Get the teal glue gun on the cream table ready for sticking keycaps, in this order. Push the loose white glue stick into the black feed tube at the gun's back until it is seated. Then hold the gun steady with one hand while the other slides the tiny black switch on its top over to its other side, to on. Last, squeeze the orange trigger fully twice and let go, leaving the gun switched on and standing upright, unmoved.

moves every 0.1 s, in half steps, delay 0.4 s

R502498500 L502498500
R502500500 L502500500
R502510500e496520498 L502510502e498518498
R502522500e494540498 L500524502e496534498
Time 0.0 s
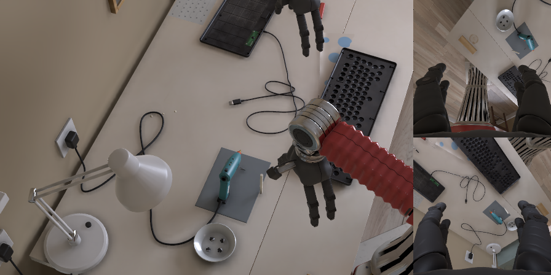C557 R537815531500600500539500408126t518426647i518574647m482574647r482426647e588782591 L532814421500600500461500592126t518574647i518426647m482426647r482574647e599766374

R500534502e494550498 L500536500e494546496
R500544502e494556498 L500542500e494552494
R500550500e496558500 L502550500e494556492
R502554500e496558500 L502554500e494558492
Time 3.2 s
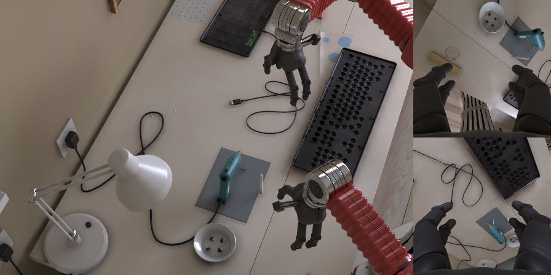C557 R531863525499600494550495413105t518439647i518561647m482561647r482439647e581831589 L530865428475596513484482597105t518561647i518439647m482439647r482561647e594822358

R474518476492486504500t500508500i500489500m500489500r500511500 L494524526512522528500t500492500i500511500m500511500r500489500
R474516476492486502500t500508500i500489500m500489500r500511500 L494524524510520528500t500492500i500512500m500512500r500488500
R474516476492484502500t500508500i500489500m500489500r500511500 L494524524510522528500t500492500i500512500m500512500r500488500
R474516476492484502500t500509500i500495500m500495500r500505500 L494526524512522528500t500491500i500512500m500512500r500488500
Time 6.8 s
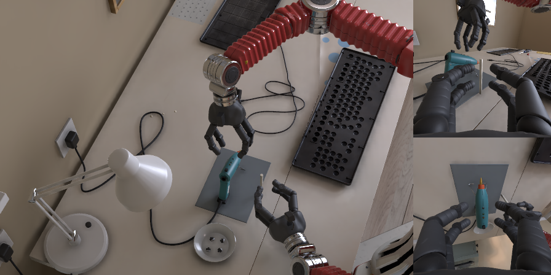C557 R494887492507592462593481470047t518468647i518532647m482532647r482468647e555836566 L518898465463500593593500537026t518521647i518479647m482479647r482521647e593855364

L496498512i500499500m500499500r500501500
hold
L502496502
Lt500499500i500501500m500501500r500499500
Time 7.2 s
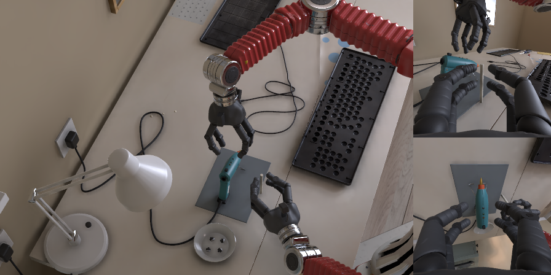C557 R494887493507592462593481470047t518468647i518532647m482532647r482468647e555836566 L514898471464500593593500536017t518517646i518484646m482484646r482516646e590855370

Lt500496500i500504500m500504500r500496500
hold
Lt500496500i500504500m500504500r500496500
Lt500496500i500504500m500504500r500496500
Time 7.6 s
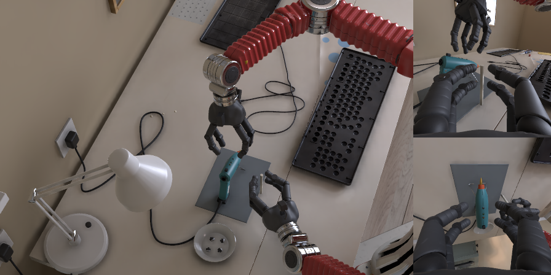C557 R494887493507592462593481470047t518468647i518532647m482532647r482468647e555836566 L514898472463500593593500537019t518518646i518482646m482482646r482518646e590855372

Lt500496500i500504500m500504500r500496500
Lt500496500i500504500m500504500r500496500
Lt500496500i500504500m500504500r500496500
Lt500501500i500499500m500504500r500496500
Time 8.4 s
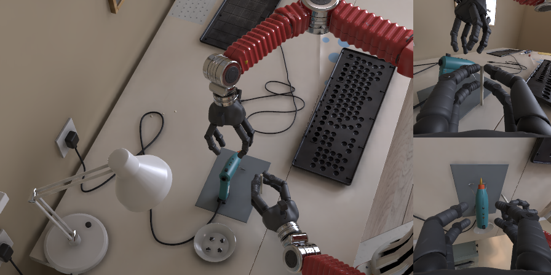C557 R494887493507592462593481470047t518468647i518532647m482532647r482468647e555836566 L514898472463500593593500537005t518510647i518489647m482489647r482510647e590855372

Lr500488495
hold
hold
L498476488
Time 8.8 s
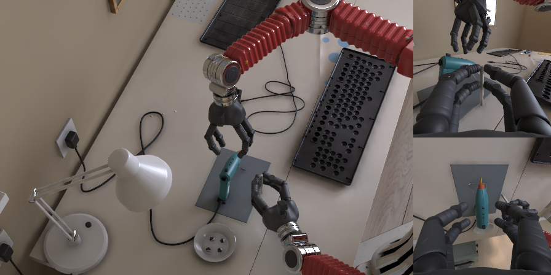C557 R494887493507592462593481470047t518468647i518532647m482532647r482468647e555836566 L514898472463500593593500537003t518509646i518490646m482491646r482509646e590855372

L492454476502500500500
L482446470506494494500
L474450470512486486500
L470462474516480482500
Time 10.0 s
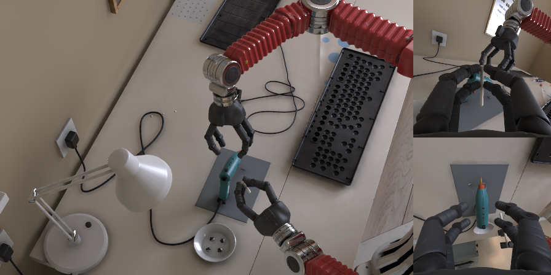C557 R494887493507592462593481470047t518468647i518532647m482532647r482468647e555836566 L502884462443493582580473553002t518509646i518490645m482491646r482509646e593857364

L480492490514482486500e520556520
L482492490512484488500e504518512
L478490490516484486500
L474488488518480482500
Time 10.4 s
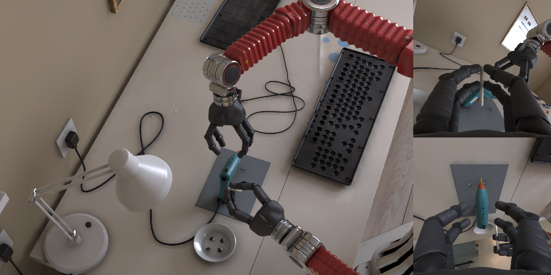C557 R494887493507592462593481470047t518468647i518532647m482532647r482468647e555836566 L494882458426493567561450561002t518509646i518490645m482491646r482509646e598869365

L472492486518476480500
L470490484518476478500
L472490484518478478500
L474488486518478480500
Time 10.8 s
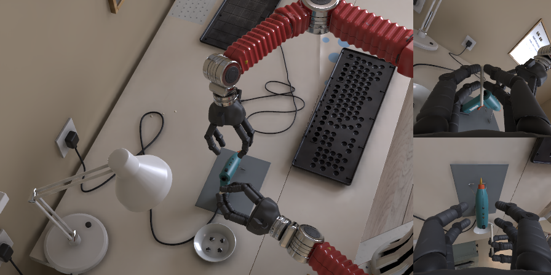C557 R494887493507592462593481470047t518468647i518532647m482532647r482468647e555836566 L489881455418494557547436561002t518509646i518490645m482491646r482509646e598874367

L482492492512484486500
hold
hold
hold
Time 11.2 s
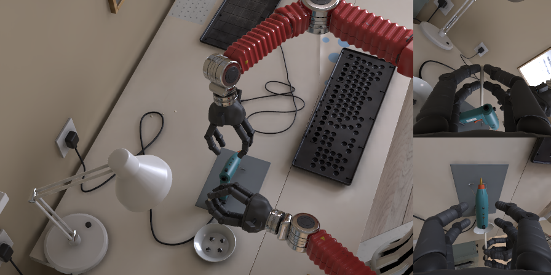C557 R494887493507592462593481470047t518468647i518532647m482532647r482468647e555836566 L483880452410500544528424559002t518509646i518490645m482491646r482509646e593864369

hold
hold
R502512494t500502500i500498500m500498500r500502500 Lm500510496
R504530486498502500500t500506499i500492498m500492498r500508498
R504534484t500501500i500498500m500498500r500502500
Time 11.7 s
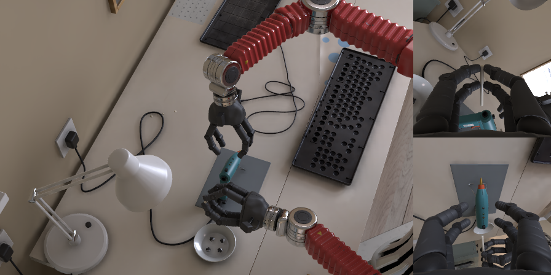C557 R494887493507592462593481470047t518468647i518532647m482532647r482468647e555836566 L480879451407504538519419556002t518509646i518490645m482491646r482509646e592861371

R504532486
R504528488t500498501i500503501m500503501r500497501
R504524490e496502494
R502512494
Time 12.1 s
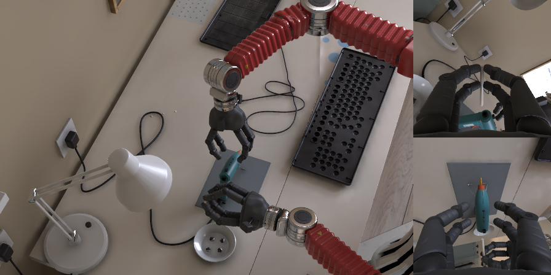C557 R494892491507592461593480469040t518471646i518528646m482528646r482472646e554838565 L480879451407504538519419556002t518509646i518490645m482491646r482509646e592861371

hold
hold
Rt500503500i500498500m500498500r500502500
Rt500506500i500495500m500495500r500505500
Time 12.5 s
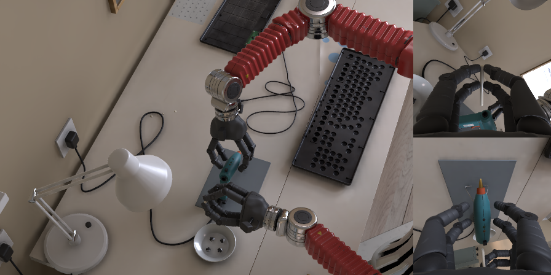C557 R495898488507592461593480469044t518470647i518530647m482530647r482470647e554839564 L480879450407504537519420556002t518509646i518490645m482491646r482509646e592861371

hold
Rt500506500i500495500m500495500r500505500
Rt500506500i500495500m500495500r500505500
Rt500506500i500495500m500495500r500505500
Rt500506500i500495500m500498500r500505500
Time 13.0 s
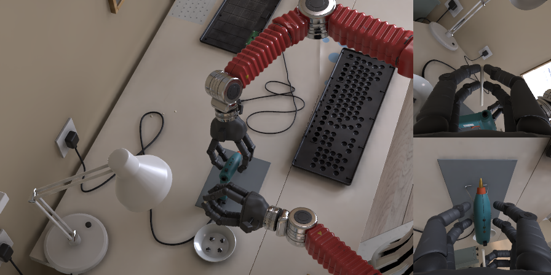C557 R495898488506592461593480469037t518474647i518527647m482527647r482473647e554839564 L480879451407504538519419556002t518509646i518490645m482491646r482509646e592861371

Rt500502499i500498499m500497499r500502499
Rt500516493i500477491m500476491r500523491
Rt500530484i500458476m500457476r500541477
Rt500538476i500449464m500448463r500551464
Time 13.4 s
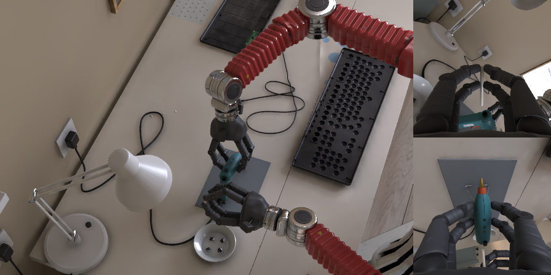C557 R495898488506592461593480469027t518479647i518523647m482524647r482477647e554839564 L480879451407504538519419556002t518509646i518490645m482491646r482509646e592861371

Rr500550465
Rm500449464
Rt500536478r500548467
Rm500448464
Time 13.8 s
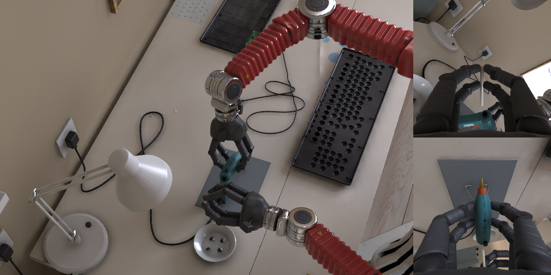C557 R495899488506592461593480469023t518482646i518521646m482522646r482480646e554839564 L480879451407504538519419556002t518509646i518490645m482491646r482509646e592861371

L502498502
L506502508
L510504516502502502500
L512506520
L512506520t500491496i500512495r500489496
L510504516
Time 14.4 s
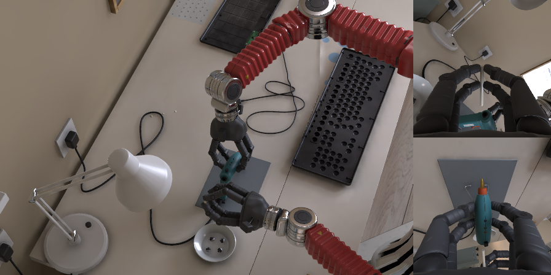C557 R495899488507592461593480469022t518482646i518521646m482522646r482481646e553839564 L480879451407504538519420556002t518509646i518490645m482491646r482509646e592861371

L508504514
L506502510
L504502508
L504500508
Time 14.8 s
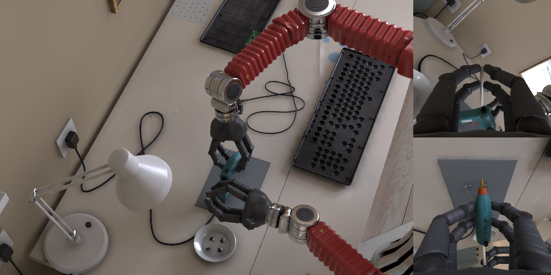C557 R495899488507592461593480469022t518482646i518521646m482522646r482481646e553839564 L482881454408503538520419555002t518509646i518490645m482491646r482509646e592863373

L504498506
L504496506
L504494506
L504494506502502500500
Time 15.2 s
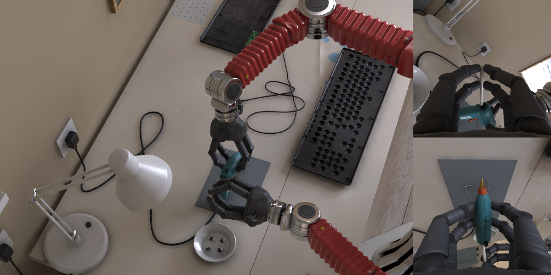C557 R495899488506592461593480469022t518482646i518521646m482522646r482481646e553839564 L483883457408503538520419555002t518509646i518490646m482491646r482509646e592864375

L504496504506502500500
L504500502508500498500
L502504502512500496500
L502506502514500494500
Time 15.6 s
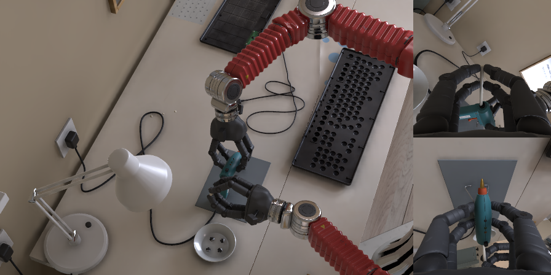C557 R495899488507592461593480469022t518482646i518521646m482522646r482481646e554839564 L484882458408503538520419555002t518509646i518490645m482490646r482509646e592864375

L504508504512500494500
L504506504508500496500
hold
hold
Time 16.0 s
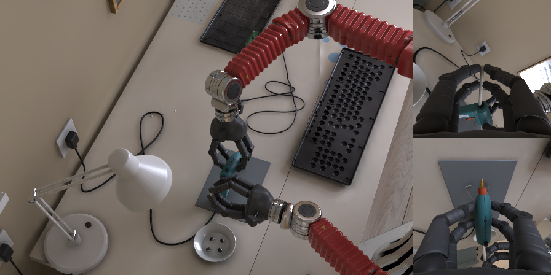C557 R495899488507592461593480469022t518482646i518521646m482522646r482481646e554839564 L484883458408502539520417552002t518509646i518491645m482489646r482508646e592866375

hold
L502494506492502504500
L500488506486502506500
L500488502484502506500
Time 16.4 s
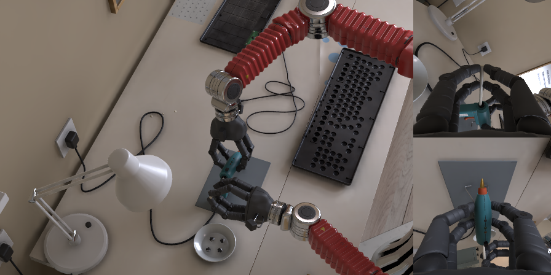C557 R495899488507592461593480469022t518482646i518521646m482522646r482481646e554839564 L483884457408503538516412546002t519509646i518490645m482490646r482508646e593868376

L500490498486502504500
hold
L500498500498500502500
L502500502
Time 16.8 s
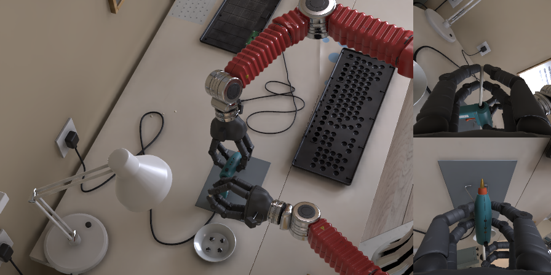C557 R495899488506592461593480469022t518482646i518521646m482522646r482481646e554839564 L483883457408502539519416551002t518509646i518490646m482490646r482508646e592867375

L504498504
L504494506
L504494508
L504494506502500500500
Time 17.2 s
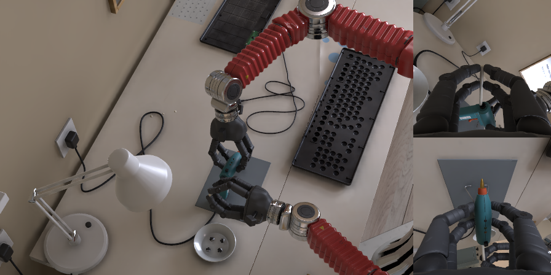C557 R495899488507592461593480469022t518482646i518521646m482522646r482481646e553839564 L483883457408503539521419555002t518509646i518490646m482490646r482508646e592865375

L504496506504500498500
L504498504508500496500
L504502504512500496500
L504508502514500494500r500492496
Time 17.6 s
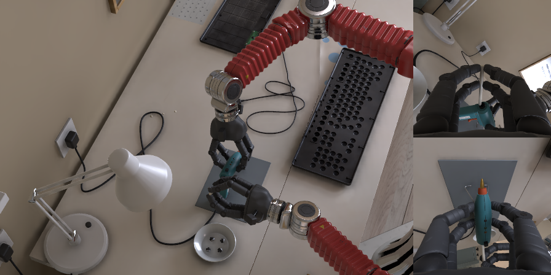C557 R495899488507592461593480469022t518482646i518521646m482522646r482481646e554839564 L483883458408502539521419555002t518509646i518491646m482489646r482508646e592865375

L504510504514500494500
Lm500514494
hold
hold
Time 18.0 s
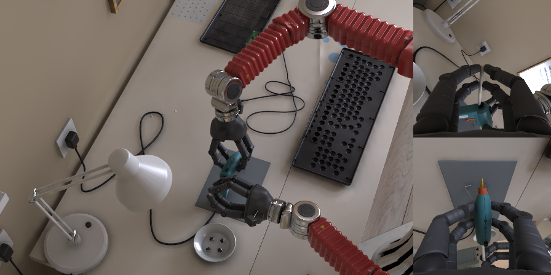C557 R495899488507592461593480469022t518482646i518521646m482522646r482481646e554839564 L483883458408502538518415550002t518509646i518491646m482489646r482507646e592866376

L506494504494502502500
Rt500535479m500448463 L508488502488502506500
L506488498486502506500
L502490496488502504500t500490495i500511496m500513495
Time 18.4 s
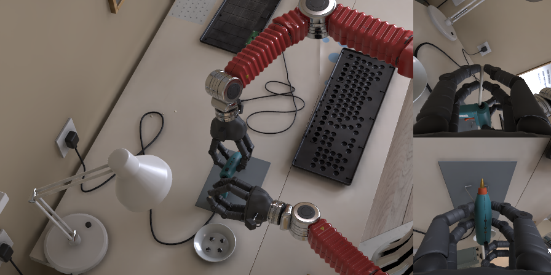C557 R495899488507592461593480469022t518482646i518521646m482522646r482481646e554839564 L483884457408503538517413546002t519509646i518491646m482489646r482508646e593868376

L502494496492500502500
L502498500
L502498504
L504498506
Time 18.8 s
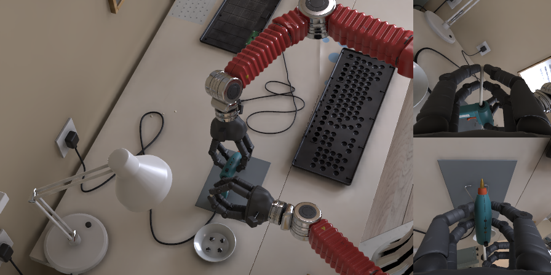C557 R495899488506592461593480469022t518482646i518521646m482522646r482481646e554839564 L484883457408502539520417552002t518509646i518491646m482490646r482509646e592866375

L504496506
L504494506
L504494506502500500500
L504496506504500498500
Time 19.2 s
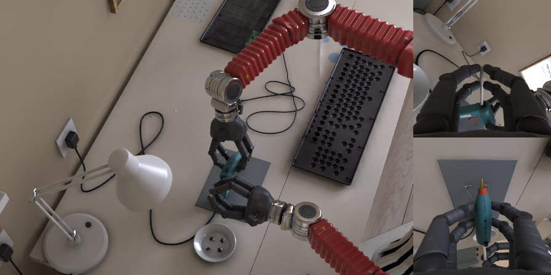C557 R495899488506592461593480469022t518482646i518521646m482522646r482481646e553839564 L484883457408503539521419555002t518508646i518490646m482491646r482509646e592865374

L502498500508500498500
L502502500512500496500
R502496500 L502506500514500496500
L502506500512500496500
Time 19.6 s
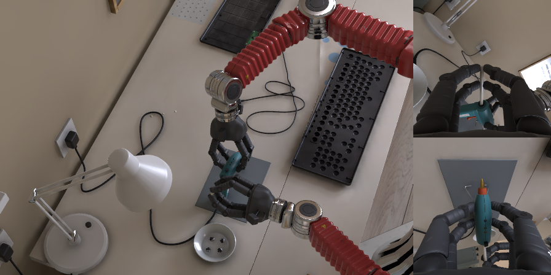C557 R495899488506592461593480469022t518482646i518521646m482522646r482481646e554839564 L484883458408503538520419555002t519508646i518490646m482490646r482509646e592865375

L502504500
L502500500502500498500
hold
L502496502
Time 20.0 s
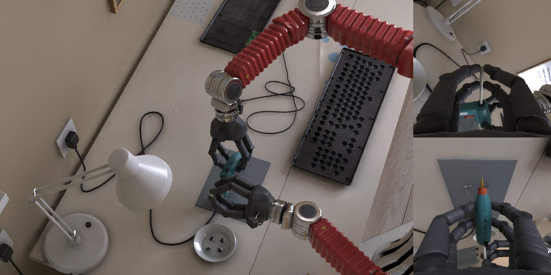C557 R495899488506592461593480469022t518482646i518521646m482522646r482481646e554839564 L484884458408502539518414547002t519508646i518490646m482490646r482509646e593867375

L502498502502500500500
L502504500512500496500
L502512498520500492500
L502514500520500492500
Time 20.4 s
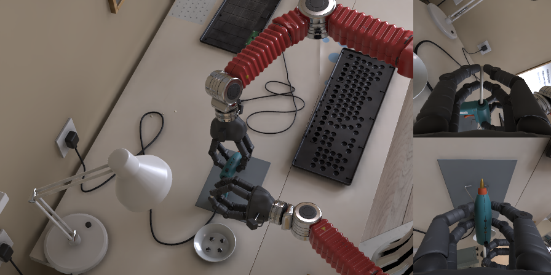C557 R495899488506592461593480469022t518482646i518521646m482522646r482481646e554839564 L484885458408503538516413546002t519508646i518490646m482490646r482509646e593868375

L504510504514500496500
L506506508508500498500
L504502508
Lt500491496i500512494m500511495r500489495
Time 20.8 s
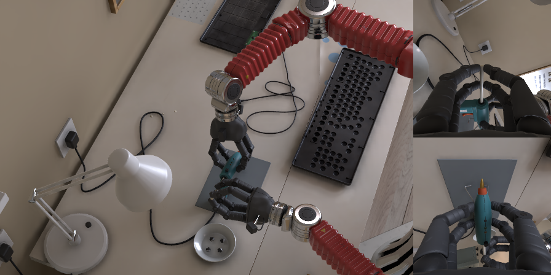C557 R495899488506592461593480469022t518482646i518521646m482522646r482481646e554839564 L484887458408503539513408537002t519508646i518490646m482491646r482509646e594871376

hold
L502496500
hold
Lt500493497i500509497m500508497r500492497
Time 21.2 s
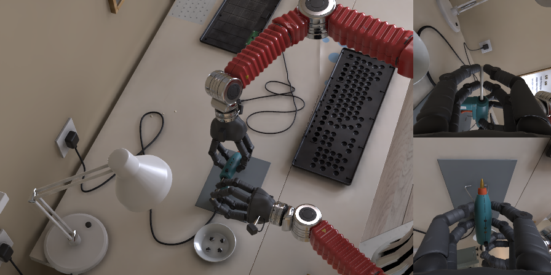C557 R495899488506592461593480469022t518482646i518521646m482522646r482481646e553839564 L485889459408502539511406532002t519508646i518490646m482491646r482509646e596875378

Lt500498499i500503499m500503499r500497499
Lt500501500i500499500m500499500r500501500
hold
Lt500501500i500499500m500499500r500501500
hold
Lt500503500i500497500m500497500r500503500
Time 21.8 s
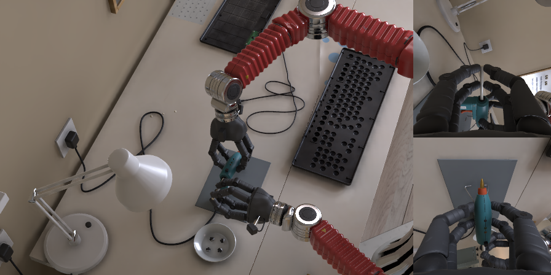C557 R495899488506592461593480469022t518482646i518521646m482522646r482481646e553839564 L485889459408503539511406532002t519509646i518490646m482491646r482509646e596875378

Lm500497500r500503500
Lt500503500m500497500r500503500
Lt500502500m500497500r500503500
L502494496t500502500i500499500
L492486476
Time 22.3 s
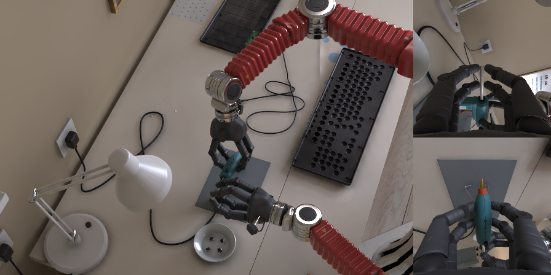C557 R495899488506592461593480469022t518482646i518521646m482522646r482481646e553839564 L485889459408502539511406532007t519511646i518488646m482488647r482511646e596875378

L481478452t500502500i500499500
L477474442500498500500
L479476448t500499500i500501500m500502500r500499500
L490488468t500496500i500504500m500505500r500495500
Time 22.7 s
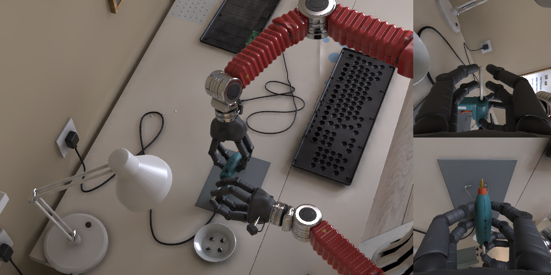C557 R495899488506592461593480469022t518482646i518521646m482522646r482481646e553839564 L485888458408503539511406532013t519515646i518485646m482485646r482515646e596875377

L498502488
Rt500535480i500450464m500448462 L500508496t500496500m500505500r500495500
L500508500t500496500i500504500m500505500r500495500
L502504502m500505500r500495500
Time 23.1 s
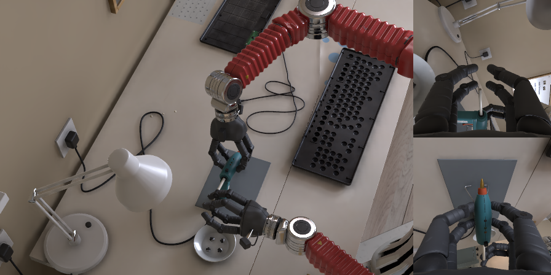C557 R495899488506592461593480469022t518482646i518521646m482522646r482481646e553839564 L480884447408503538511406532014t519515646i518485646m482485646r482515646e596871372

L504500506t500496501i500504501m500505500r500495500
L506498512t500496501i500504501m500504500r500495500
L510500518t500496500i500504500
L510502522t500495498i500507497m500508497r500492497
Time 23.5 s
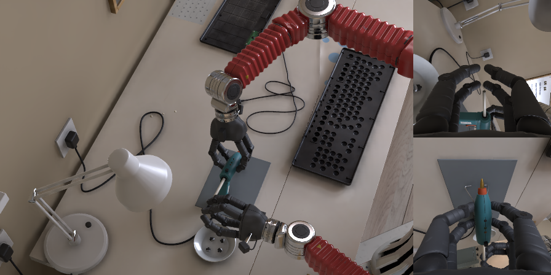C557 R495899488506592461593480469022t518482646i518521646m482522646r482481646e553839564 L479886446408503538511406532004t519510646i518489646m482491647r482509647e596872372

L510500524t500482490i500526485m500527484r500473484
L512502526t500477487i500532479m500534478r500466478
L516506532t500485492i500523487m500524486r500475486
L516510536t500493496i500512494m500513493r500486493
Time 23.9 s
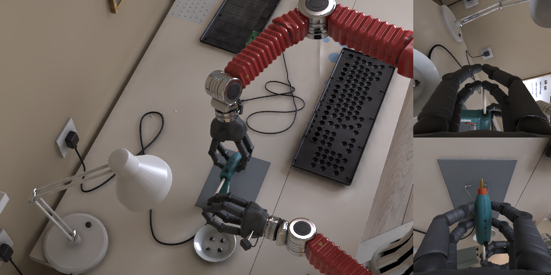C557 R495899488507592461593480469022t518482646i518521646m482522646r482481646e553839564 L480887448408503538511406532000t519506647i518493647m482493647r482507648e596873373

L516510536t500500499i500503499m500504498r500495498
L519512540
L523514548m500504498r500495497
Rt500536478i500450466m500449466r500548466 L525514554
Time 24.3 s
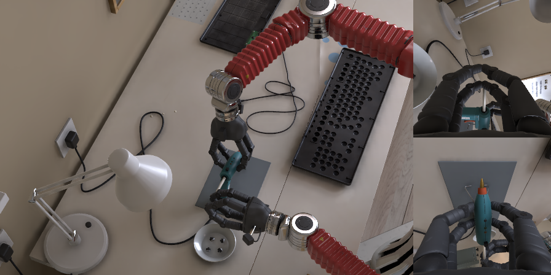C557 R495899489507592461593480469022t518482646i518521646m482522646r482480646e554839564 L482887452407502537511406532000t519504646i518494646m482496646r482506647e596874374

L521512546i500503499
L516510534i500503498
L518508534
Lt500498499m500503498
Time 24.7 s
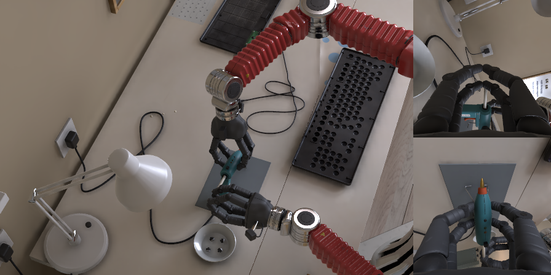C557 R495899489507592462593480469022t519482646i518521646m482522646r482480646e554839565 L483889455407502536510406532000t519507646i518494646m482495646r482508648e596875377

hold
L514506532i500503499
L508500520
L502492504496508500500
L500484490
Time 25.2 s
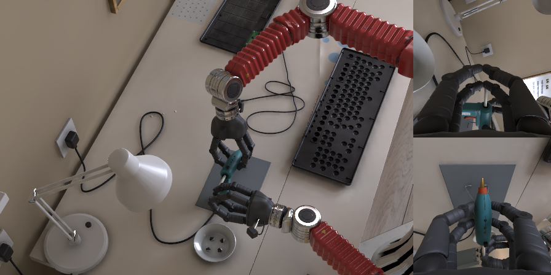C557 R495899490507592462593480469022t519483646i518521646m482522646r482480646e554839565 L484890456406502535510406532000t519507646i518494646m482495646r482509647e596876378

L500478482496504498500
L514470488496504498500
L526466502494506500500
L528480522490514500500
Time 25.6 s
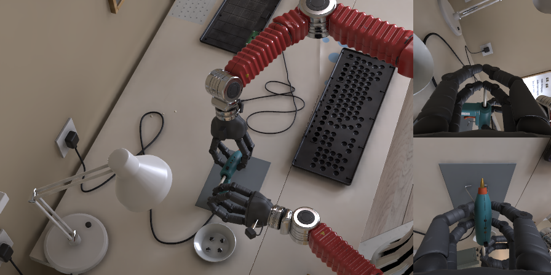C557 R495899489507592461593480469022t519482646i518521646m482522646r482480646e554839564 L483889456407502538511406533000t519507646i518494646m482495646r482507647e596875377

L521492538486522500500
L513500548482526500500
L511504550482526500500
L509502542484522500500
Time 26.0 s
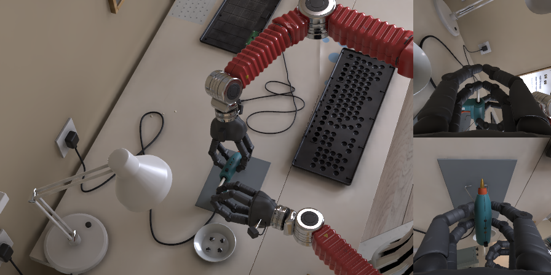C557 R495898488506592461593480469022t519482646i518521646m482522646r482480646e553839564 L486883455409504541512407536000t519507646i518494646m482494646r482507647e595869371

L508500532488516500500r500495498
L504500518492510500500t500497499
hold
Lm500503499
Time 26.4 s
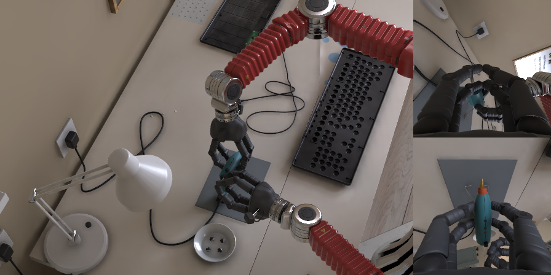C557 R495899488506592461593480469022t519482646i518521646m482522646r482480646e553839564 L489884465418511557519412544000t519507646i518494646m482494646r482507647e592863372

hold
Lt500499499i500501499m500499500r500500499
Lt500493499i500504500m500496502r500503502
Lt500476496i500501504m500494505r500505505
Lt500465492i500498508m500492508r500507508
Lt500459484i500498506m500493508r500507508
Lt500467483i500503503m500500504r500498503
